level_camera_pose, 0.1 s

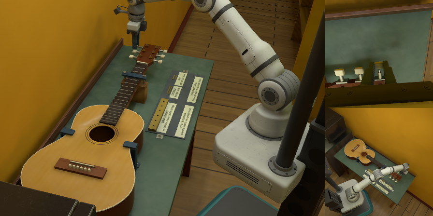R -76 833 1539, 0 100 0, 25 0 97, 19. Base. Camera 940, 3 61 79, 100 -5 0
R481708635500600500525500597019 B500500500

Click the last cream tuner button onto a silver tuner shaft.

R483708634500600500525500597000
